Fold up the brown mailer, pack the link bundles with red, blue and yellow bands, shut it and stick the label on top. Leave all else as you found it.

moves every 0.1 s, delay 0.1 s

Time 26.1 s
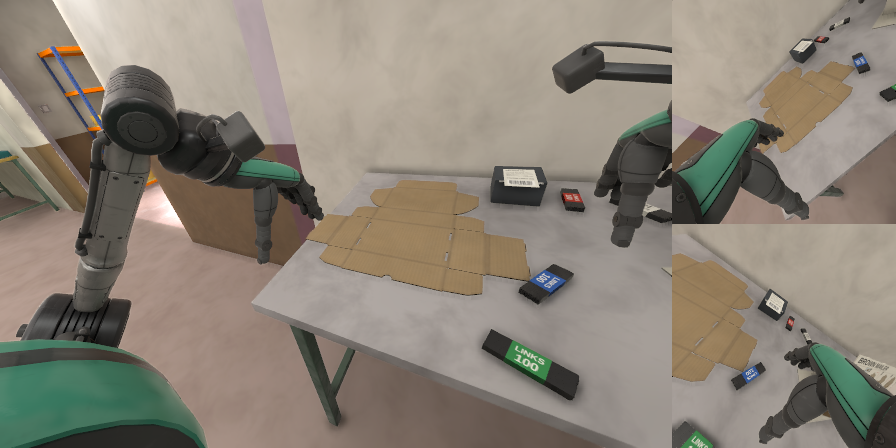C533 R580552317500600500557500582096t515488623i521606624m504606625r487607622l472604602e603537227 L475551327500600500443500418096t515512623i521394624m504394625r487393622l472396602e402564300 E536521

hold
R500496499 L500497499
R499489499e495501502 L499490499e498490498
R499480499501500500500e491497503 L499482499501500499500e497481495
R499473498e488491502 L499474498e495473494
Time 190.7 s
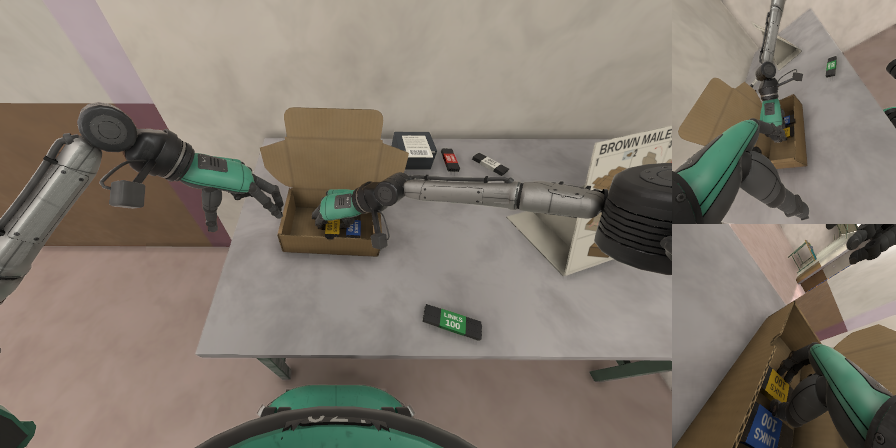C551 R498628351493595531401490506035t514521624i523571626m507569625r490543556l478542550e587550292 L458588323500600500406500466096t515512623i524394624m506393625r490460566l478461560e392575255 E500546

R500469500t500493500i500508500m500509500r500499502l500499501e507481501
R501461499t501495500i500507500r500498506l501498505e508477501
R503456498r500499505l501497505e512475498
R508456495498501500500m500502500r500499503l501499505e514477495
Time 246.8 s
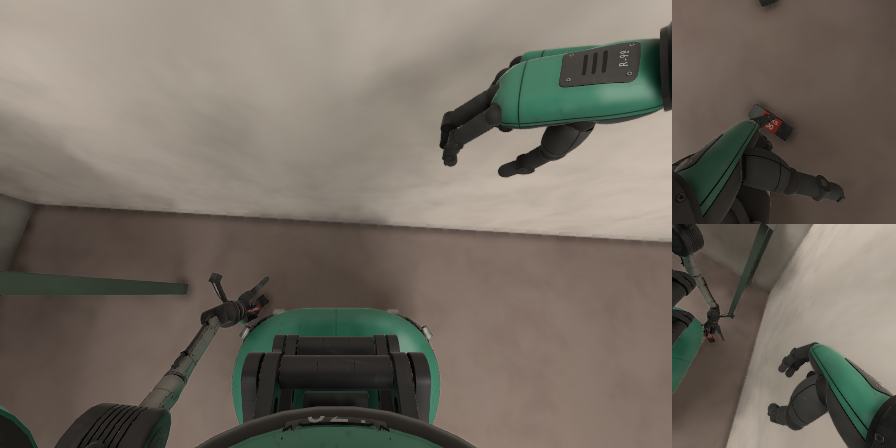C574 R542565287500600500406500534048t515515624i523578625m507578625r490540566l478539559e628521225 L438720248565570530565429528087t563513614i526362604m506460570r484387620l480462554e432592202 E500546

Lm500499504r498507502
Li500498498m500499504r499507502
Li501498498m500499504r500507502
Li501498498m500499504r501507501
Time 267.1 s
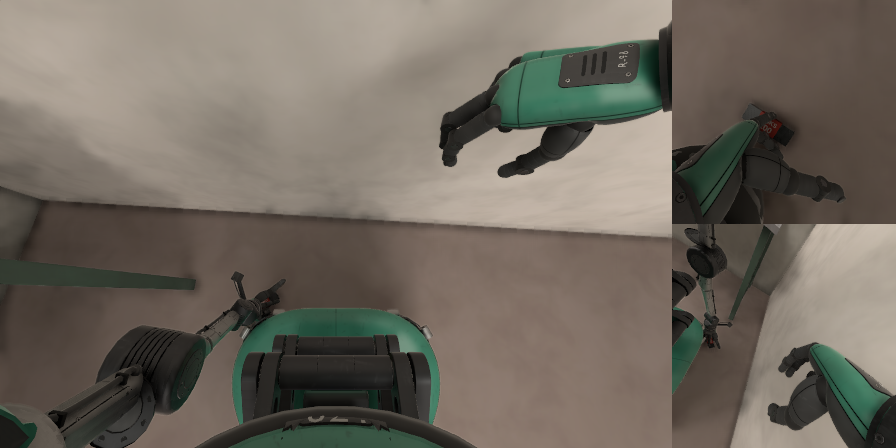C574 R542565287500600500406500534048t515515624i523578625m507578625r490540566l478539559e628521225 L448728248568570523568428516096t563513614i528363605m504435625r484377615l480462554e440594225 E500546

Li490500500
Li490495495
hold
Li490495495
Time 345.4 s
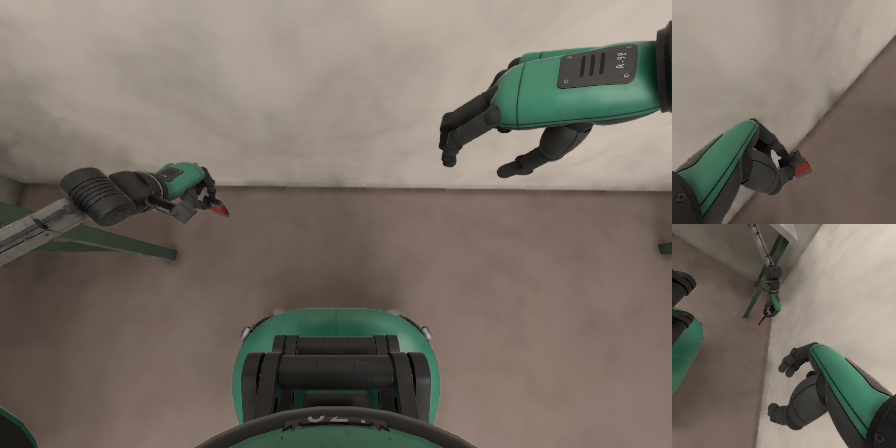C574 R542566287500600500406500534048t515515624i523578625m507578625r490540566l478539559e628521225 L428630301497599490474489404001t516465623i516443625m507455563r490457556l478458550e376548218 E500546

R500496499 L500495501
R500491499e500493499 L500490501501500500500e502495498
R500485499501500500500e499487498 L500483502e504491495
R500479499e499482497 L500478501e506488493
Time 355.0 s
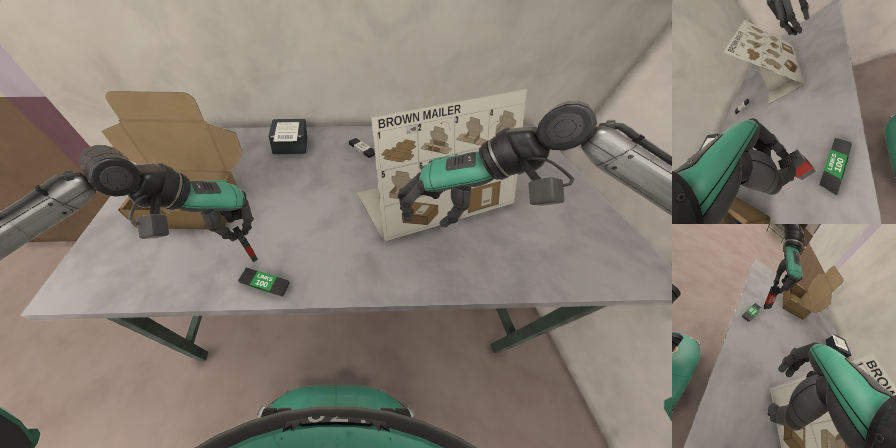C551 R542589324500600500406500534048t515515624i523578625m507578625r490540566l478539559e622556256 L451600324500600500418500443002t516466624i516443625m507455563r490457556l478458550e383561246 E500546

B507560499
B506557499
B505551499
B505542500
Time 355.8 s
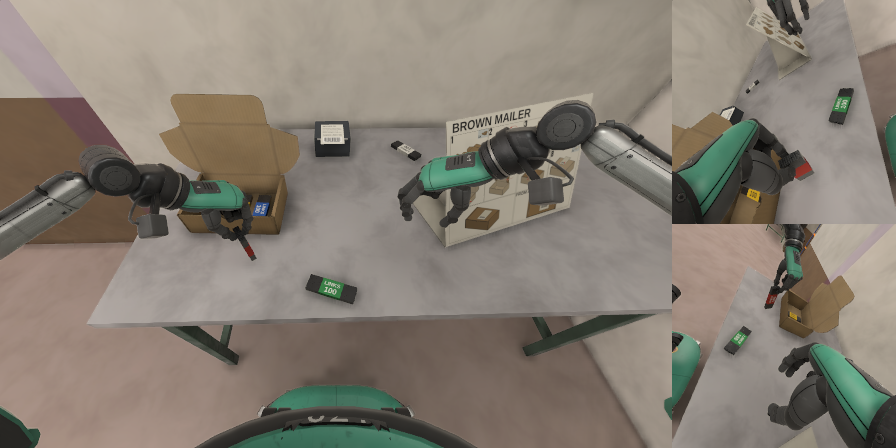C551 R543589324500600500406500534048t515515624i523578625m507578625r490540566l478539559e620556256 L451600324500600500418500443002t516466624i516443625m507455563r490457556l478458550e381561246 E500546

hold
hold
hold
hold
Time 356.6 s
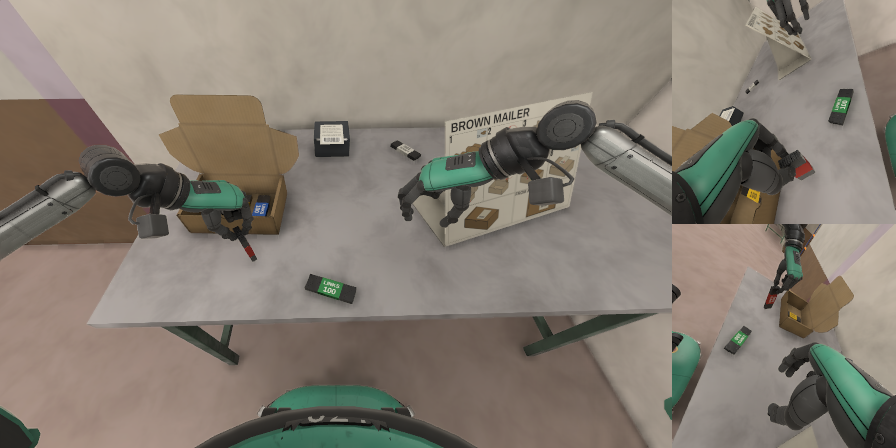C551 R541589325498600498407499536049t515515624i523578625m507579625r490540566l478539559e618557257 L451599325501600500418501443002t516466624i516443625m507455563r490457556l478458550e380562247 E500546

R478508513487513514500t500492500i500509500m500509500 L516499508503505494500
R478507513487513513500 L516499508503505494500
R479508512487513513500 L516498507504504494500
R480508511488513513500 L517499507504504493500
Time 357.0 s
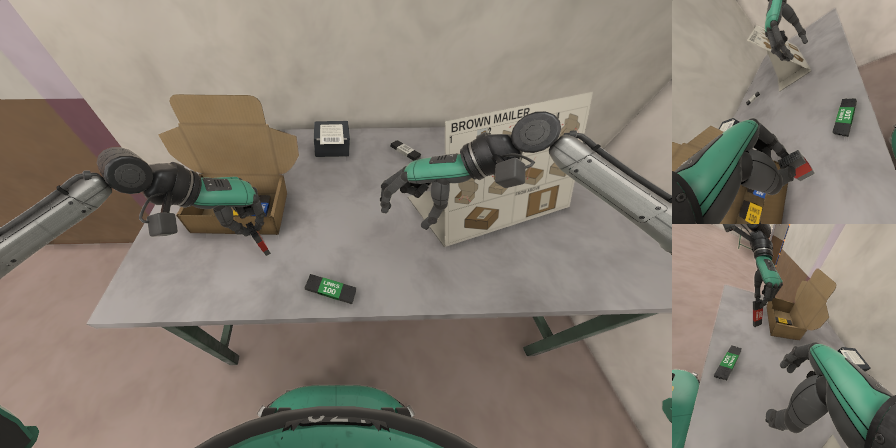C551 R533592328480597484415491551065t514507624i523587625m507587625r490540566l478539559e614562260 L457600328508600503415509449002t516466624i516443625m507455563r490457556l478458550e383566248 E500546

R480508511488513514500 L516499507503505493500
R480508511488513513500 L516499507503505494500
R479508511488513513500 L516499507503505494500t500483494
R479508511488513513500 L516499507503504494500
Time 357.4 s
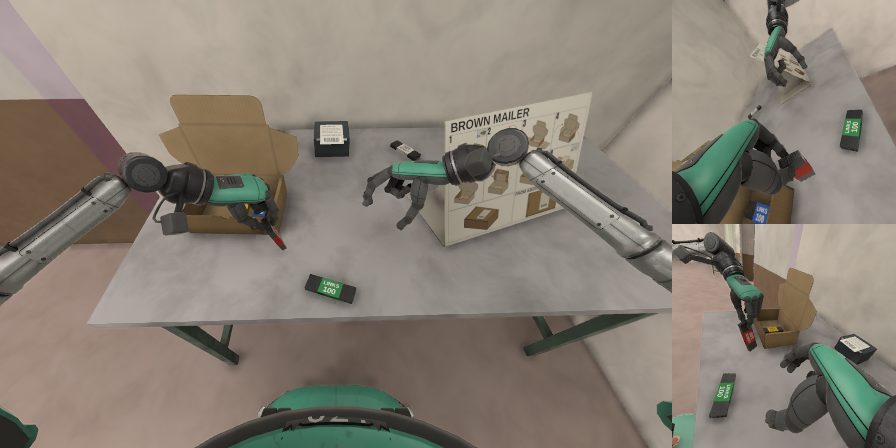C551 R523595333456585472429487570066t514507624i523587625m507588625r490540566l478539559e608570263 L465600331518598507412520456002t516466624i516443625m507455563r490457556l478458550e387572252 E500546

R479509511488513514500 L516499507503504493500
R479509511487513514500 L516499507504505493500
R479509510487513513500 L516499508504505493500
R479509510488513513500 L516499508503505494500
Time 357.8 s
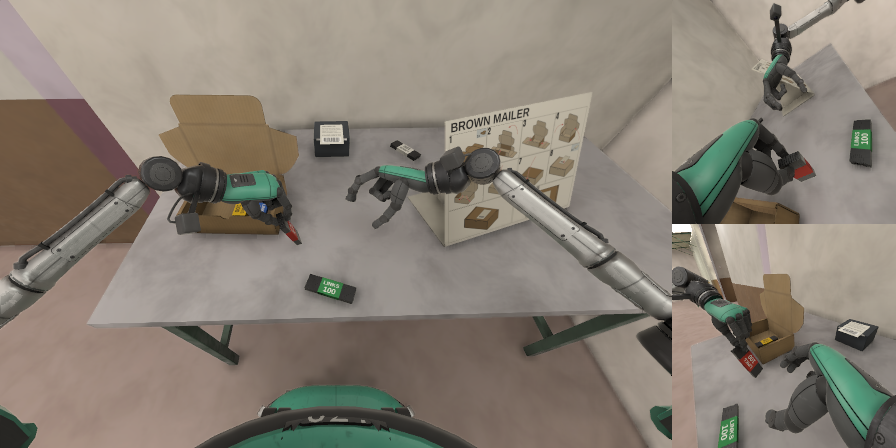C551 R514598337438571468444488582066t514507624i523587625m507588625r490540566l478539559e604575263 L471600334527596510412529462002t514466624i516443625m507455563r490457556l478458550e391575254 E500546

R479509510488513513500 L516499507503505494500
R479509510488513514500 L516499507503505494500
R479509510488513513500 L516499507503504494500
R480509509488513512500 L515499507503504494500
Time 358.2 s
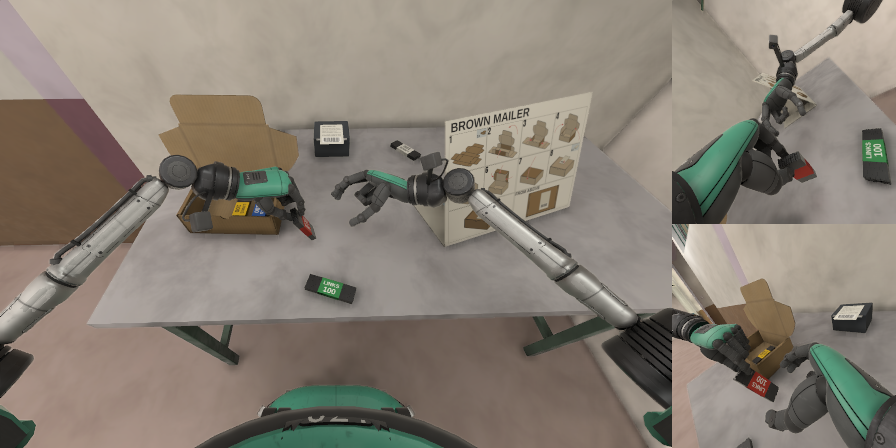C551 R505601341420552470461495592066t514507624i523587625m507588625r490540566l478539559e598581263 L478600338536593511412537470002t514466624i516443625m507455563r490457556l478458550e396579257 E500546

R487505505492508508500 L510499504
R495502502 L504498501501501498500
hold
hold
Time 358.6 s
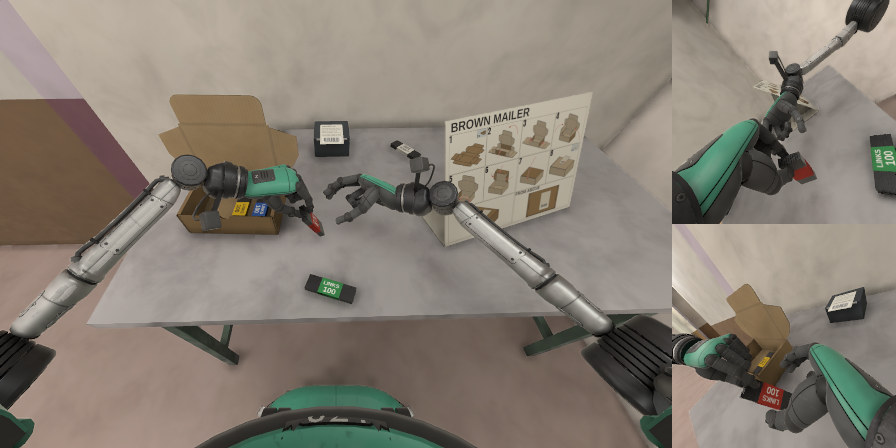C551 R500603344413542473470500595066t514507624i523587625m507588625r490540566l478539559e594585262 L482600339540591512413542473002t514465624i516443625m507455563r490457556l478458550e399581259 E500546

hold
Lt503484494
R498503498504501502500t501507500i500494500m500494500
R493510495509503506500m500489500
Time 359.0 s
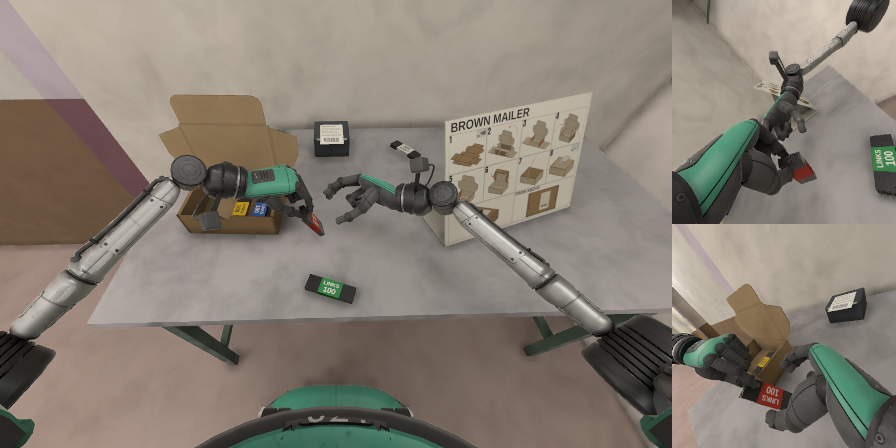C551 R500603344413542474471498596063t515508624i523586625m507586625r490540566l478539559e593586261 L482600339540591512413542473002t514466624i516443625m507455563r490457556l478458550e399581258 E500546

R489517492513503509500t500506500i500494500m500494500
R488518492513503510500t500505500i500495500m500495500
R487515494510503508500i500495500
R486510495506502504500t500503500i500498500l501500500e484512490
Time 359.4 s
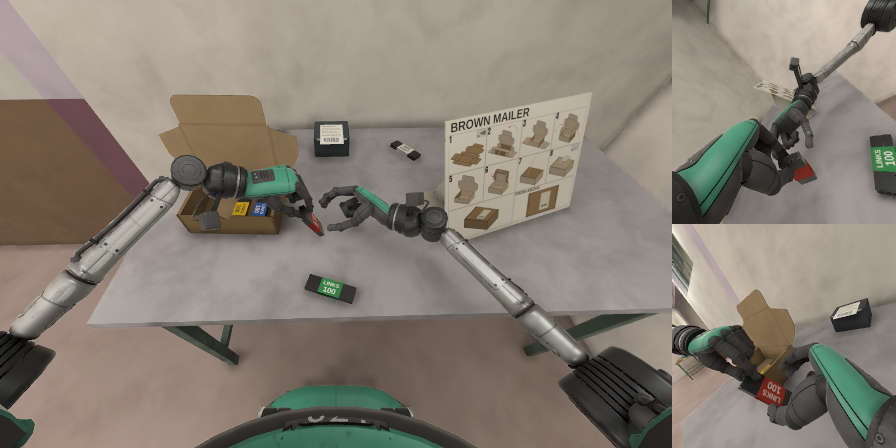C551 R496609342408535483475481595048t515515624i523579625m507578625r490540566l478539559e587593255 L482600339540591512413542473002t514466624i516443625m507455563r490457556l478458550e399581259 E500546

R485507496503501501500t501513499i500494500m499493499r500500498l501500498e490505498
R485505497t500502500i500499500m500499500r500500501l501500500e492503501 L500499500
R488504498t500498500m500501500r500500501l500500501e493502501
Re497501501
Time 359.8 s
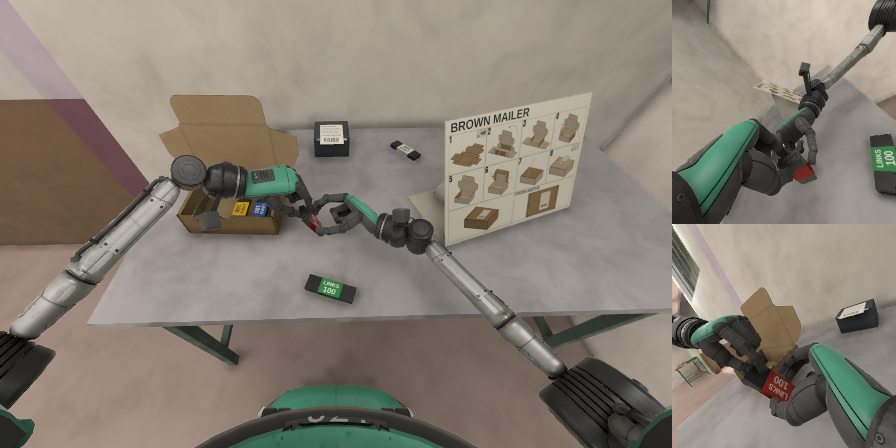C551 R489612340407534486477476594040t515520624i523576625m506575625r490540566l479539559e581597252 L482600339540591512413542473002t514466624i516443625m507455563r490457556l478458550e399582259 E500546

hold
Lt504483494
hold
Rt500504500i500496500m500495500
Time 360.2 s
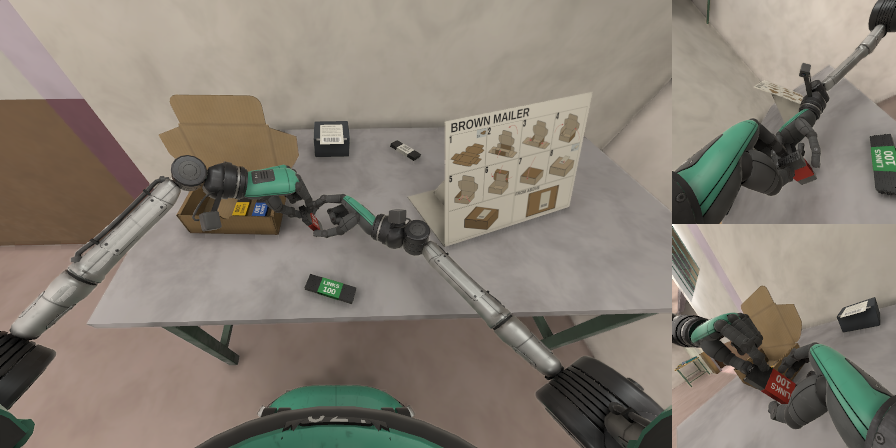C551 R489612340407534486477477594044t515518624i523576625m506576625r490540566l479539560e581597252 L482600339540591512413542473002t515466624i516443625m507455563r490457556l478458550e399582259 E500546

hold
Rt500504500i500496500m500495500
Rt500503500i500496500m500495500
Rt500503500m500500501
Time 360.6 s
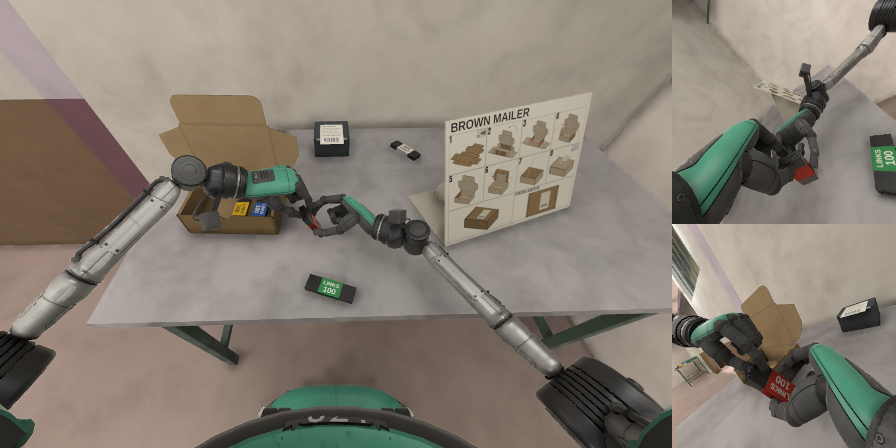C551 R489612340407534486477477594036t515521624i523572625m506571625r490540566l479539560e581597252 L482600339540591512413542473002t515466624i516443625m507455563r490457556l478458550e400582259 E500546

Rt500499500i500501500m500499500
Rt501512498i500496499m500494498r500500498l500500499
Rt502525493i499489497m499487495r500500497l500500497
Rt503533489i498484496m499484494r500500497l501500497
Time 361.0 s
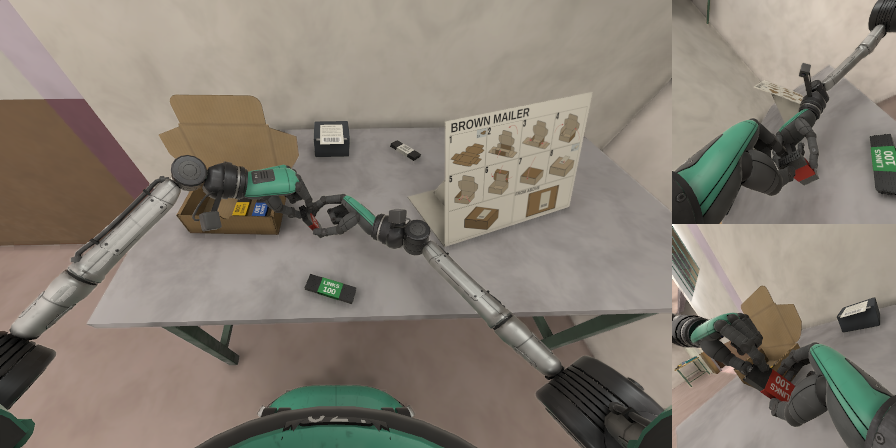C551 R489612340407534486477477594032t515523624i524571625m506570625r490540564l479539558e581597252 L482600339540591512413542473002t515466624i516443625m507455563r490457556l478458550e399582259 E500546

Rm499484494r500500497
Rt503532489i498483496m499483494r500500497l501501498
Rr500500497l500500498
Rr500500497l500500498
Rt503533488r500500497l500500498
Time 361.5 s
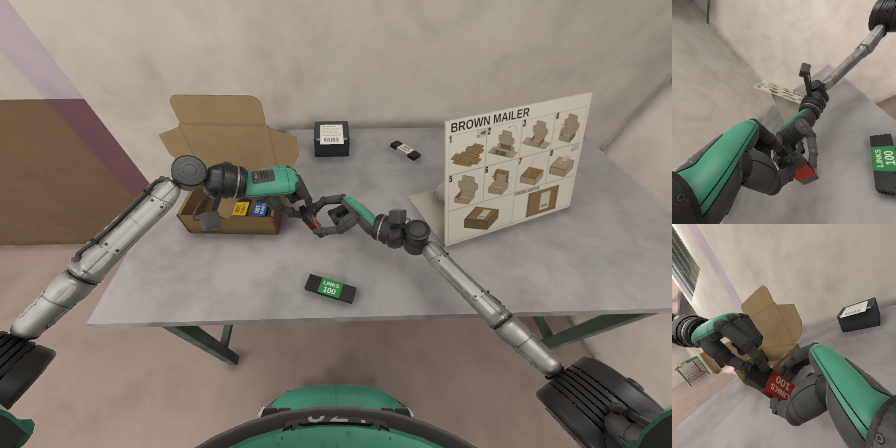C551 R489612340407534486477477594031t515524624i523570625m505569625r490540561l479540555e581597252 L482600339540591512413542473002t515466624i516443625m507455563r490457556l478458550e400582259 E500546

hold
Rr500501498l500501498
hold
L500499499t501491498i501509497
Rr499501499l500501499 Lt500499500i500501500
Lt500501500i500499500
L499499500t500501500i500498500
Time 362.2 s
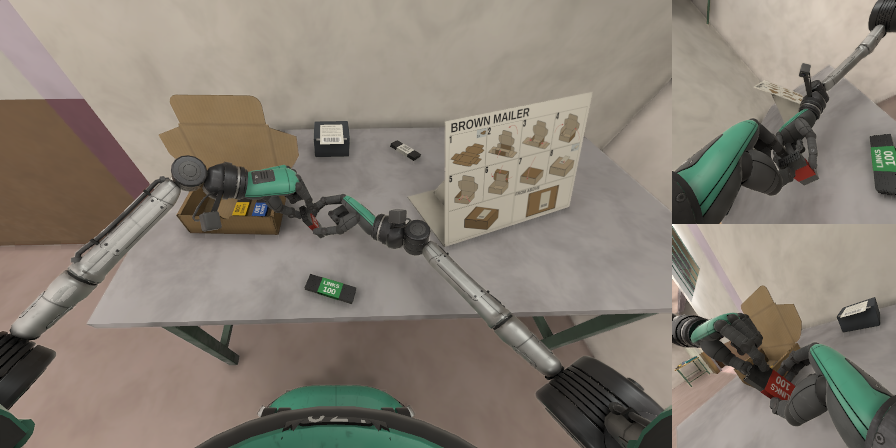C551 R489613340407534486477477594031t515524624i523570625m505569625r490541557l478541552e581597252 L482600339540591512413542473003t515467624i516442626m507455563r490457556l478458550e399582258 E500546

Rt503533488r500502499 Lt501501499
Lt500502500i499497500
Lt500509500i499490500m500501504r500502504l500501503
Lt500514500i499485500
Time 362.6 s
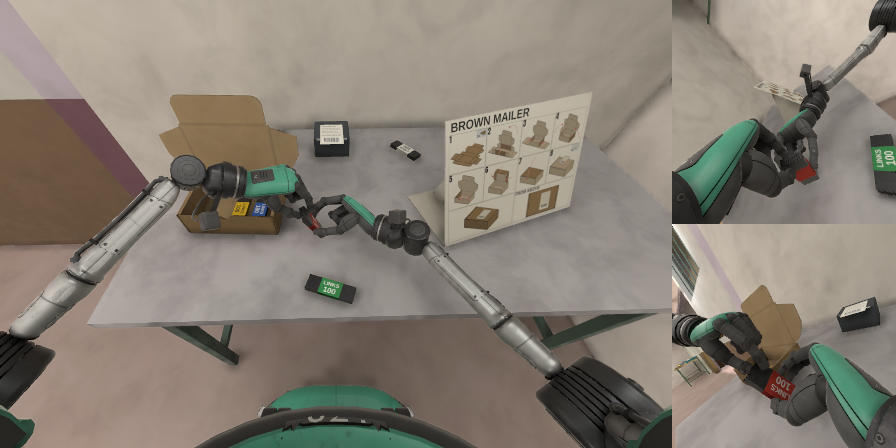C551 R489613340407534486477477594031t514524624i523569625m505569625r490543556l478542551e581597252 L481600339540591512413542473008t515470624i515439625m507455563r490457556l478458551e399581258 E500546

Lt500514500i500485500m500502505r500502507l501502506
Lt500508500i500490500m500500506l501501503
Lm500500506r500500504
Lm499499505r500500502l500500502
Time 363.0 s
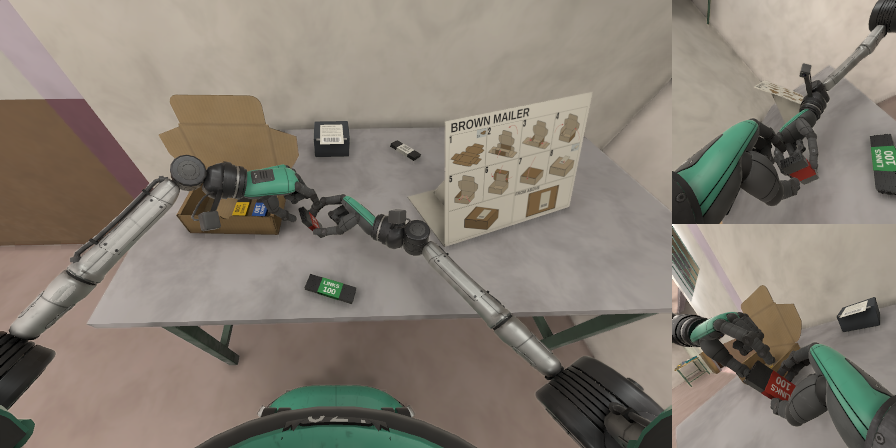C551 R489613340407534486477477594031t514524624i523569625m505569625r490543556l478542551e581597252 L481600339540591512413542473029t515484624i515423626m507457569r490459563l479460556e399581258 E500546

Lr500500502
Lm500500501r500500502
L500499499l500500502
hold
hold
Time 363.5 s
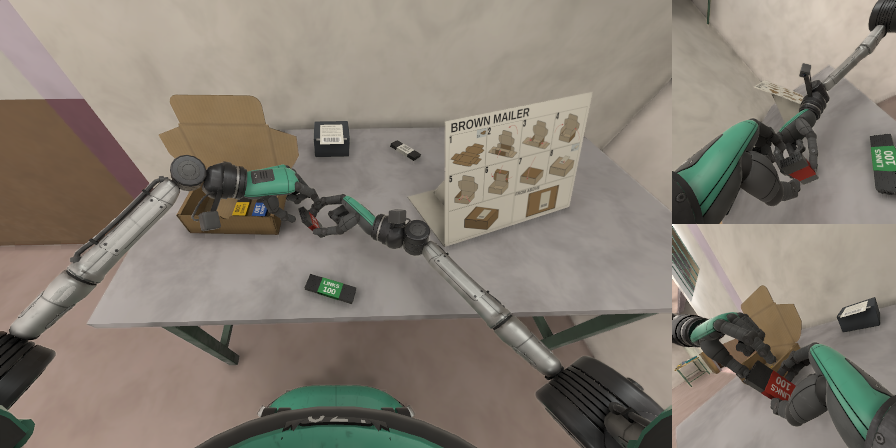C551 R489613340407534486477477594031t514524624i523569625m505569625r490543556l478542551e581597252 L481600339540591512413542473031t515485624i515422626m506457574r490459566l478461559e399581258 E500546

L500499500
L498494499
L494486498
L489481495500500502500
L485481492499500505500
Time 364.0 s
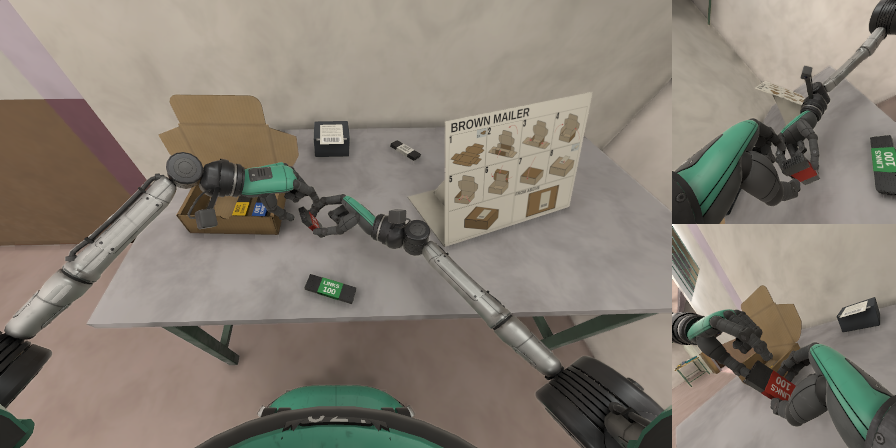C551 R489613340407534486477477594031t514524624i523569625m505569625r490543556l478542551e581597252 L480596339540591512413542473031t515485624i515422626m506457574r490459566l478460559e397580258 E500546

R505496498502498497500 L481484488497499508500
R515491495506494492500 L478488484495498512500
R523486493509491487500 L476492481495498515500
R526484492509490485500 L474493479494498517500
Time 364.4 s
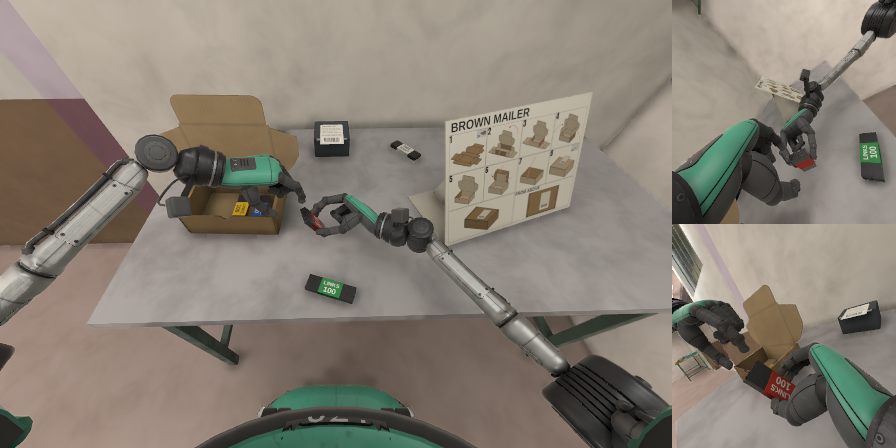C551 R493611339411541483470474592031t514523624i523569625m505569625r490543556l478542551e587593254 L471591333528596509409529470031t515485624i515422626m506457574r490459566l478460559e390572257 E500546

R526484492509490485500 L473494478494499517500
R526485492509490485500 L473494479494498518500
R525485492510490485500 L479496483495499514500
R525485492510490485500 L489497491497499507500
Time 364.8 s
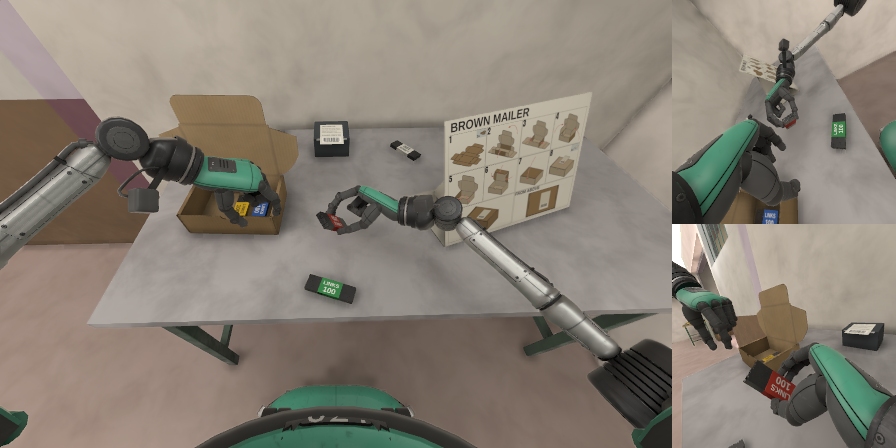C551 R504606336425562478452471583031t514523624i523569625m505569625r490543556l478542551e598585256 L460589324503600502406504466031t515485624i515422626m506457574r490459566l478460559e384564255 E500546

R525486491509490485500 L497499497499500502500
R525486491509490485500
R525485491509489485500
R525485491509489485500t505533488
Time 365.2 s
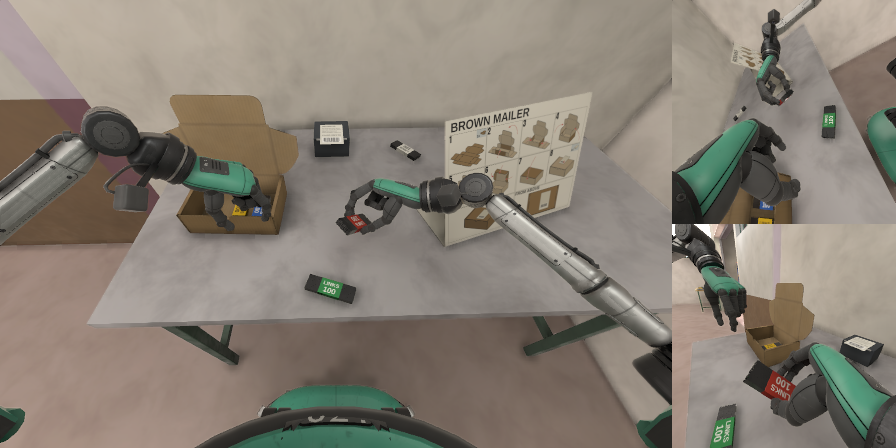C551 R515601332443579478435473571031t514523624i523569625m505569625r490543556l478542551e606577257 L458589323500600500406500466031t515485624i515422626m506457574r490459566l478460559e384564255 E500546

R524486492509490485500
R524487491509490486500
R524486491510490486500e515478500
R524486490510490485500
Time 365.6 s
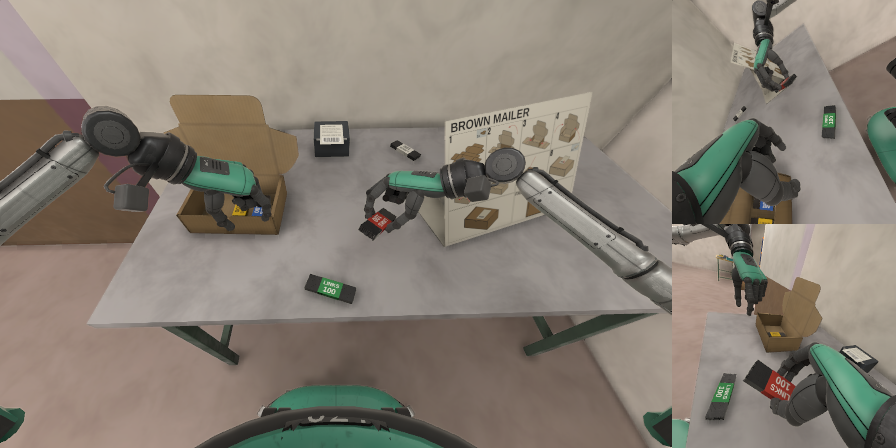C551 R524597329461590482422478559031t515523624i523569625m505569625r490543556l478542551e610571258 L458589323500600500406500466031t515485624i515422626m506457574r490459566l478460559e384564255 E500546

R524487490509490484500
R524487490509490485500
R524486491509489485500
R525487490509489485500
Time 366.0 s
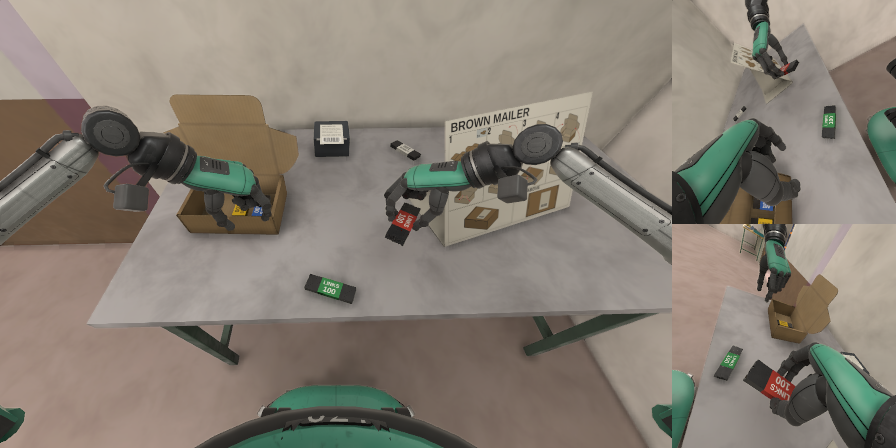C551 R536592325486599493410491543031t515523624i523569625m505569625r490543556l478542551e617561256 L458589323500600500406500466031t515485624i515422626m506457574r490459566l478460559e384564255 E500546

R519489492507492488500
R510494495
R502497499501499498500
hold
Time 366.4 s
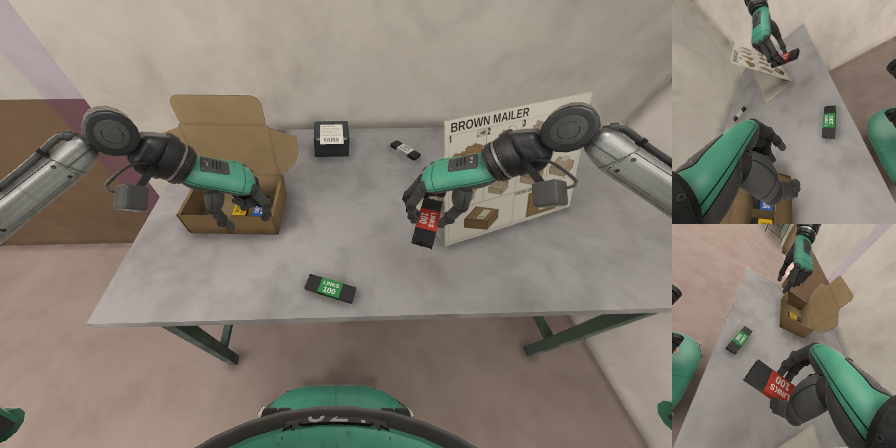C551 R543589323500600500406500534031t515523624i523569625m505569625r490543556l478542551e619557255 L458589323500600500406500466031t515485624i515422626m506457574r490459566l478460559e384564255 E500546

hold
B501503500
R500499499 B504512501
B508525502
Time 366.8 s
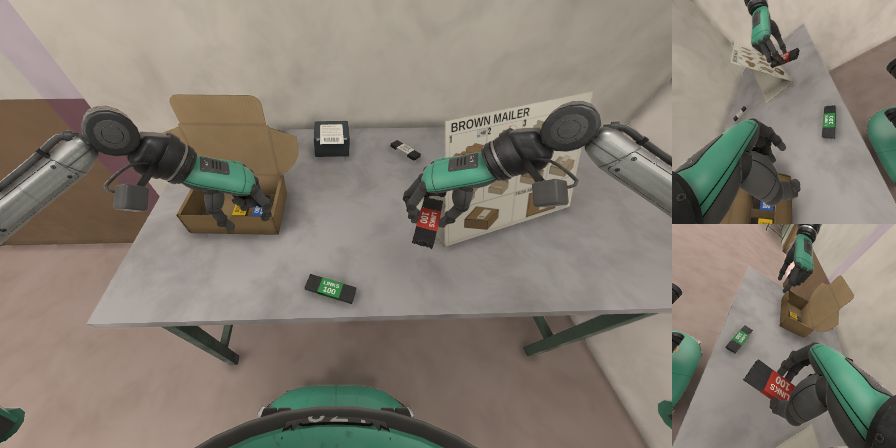C551 R543589323500600500406500534031t515523624i523569625m505569625r490543556l478542551e618557255 L458589323500600500406500466031t515485624i515422626m506457574r490459566l478460559e384564255 E500546

B511538503
B515549504
B517557505
B519562506
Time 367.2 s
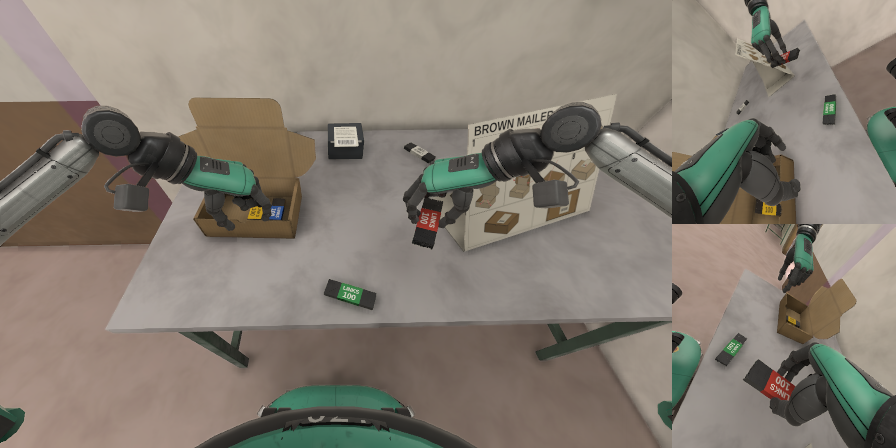C551 R543589323500600500406500534031t515523624i523569625m505569625r490543556l478542551e618557255 L458588323500600500406500466031t515485624i515422626m506457574r490459566l478460559e383564255 E500546

B519564506
B519562505
B517557505
B515549505
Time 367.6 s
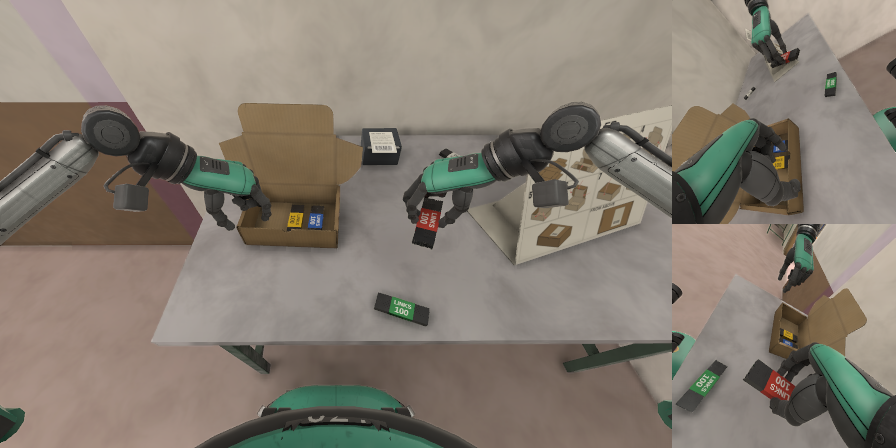C551 R543589323500600500406500534031t515523624i523569625m505569625r490543556l478542551e617557256 L458589323500600500406500466031t515485624i515422626m506457574r490459566l478460559e382564255 E500546

Rt502533488m501484494 B512540504
B509528502
B505514501
hold
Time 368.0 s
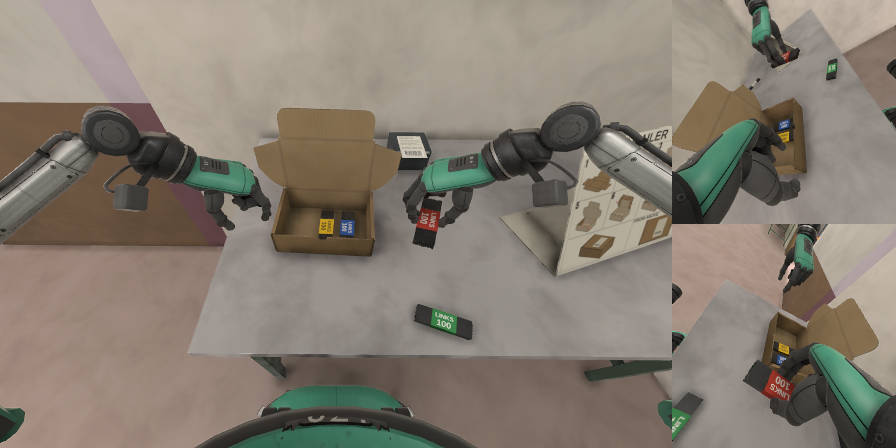C551 R543589323501600500406501534031t515524624i523569625m507569625r490543556l478542551e620557255 L458589323500600500406500466031t515485624i515422626m506457574r490459566l478460559e385564255 E500546

hold
hold
hold
hold
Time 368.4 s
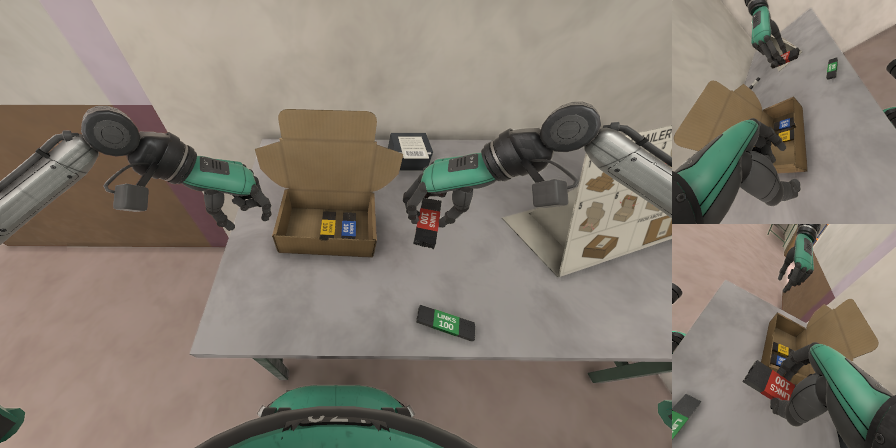C551 R543589323500600500406500534031t514523624i523569625m507569626r490543556l478542551e618558255 L458588323500600500406500466031t515485624i515422626m506457574r490459566l478460559e383564255 E500546

hold
hold
hold
hold
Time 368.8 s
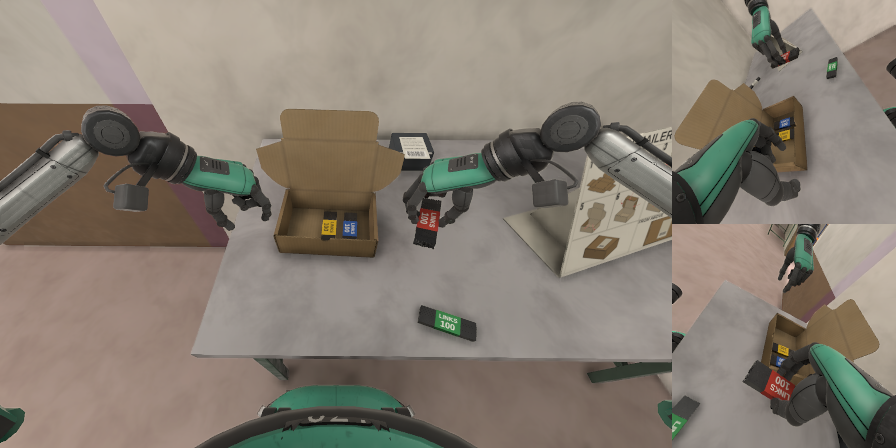C551 R543589323500600500406500534031t514524624i523569625m507569626r490543556l478542551e619557255 L458589323500600500406500466031t515485624i515422626m506457574r490459566l478460559e384564255 E500546

Rt504533488
hold
Lt500504501i501494501m499500507
Lt500513501i504487501m499493526
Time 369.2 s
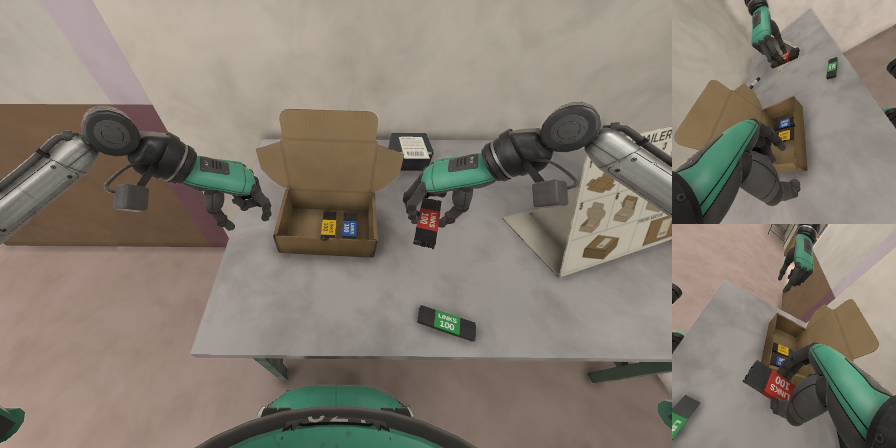C551 R543589323500600500406500534031t515523624i523569625m507569626r490543556l478542551e619557255 L458589323500600500406500466031t515485624i515421626m506457574r490459566l478460559e384564255 E500546

Lt500521500i506479500m499469545
Lt500522498i505483499m501444541
Li503489498m503452522
Li503495498m500468504
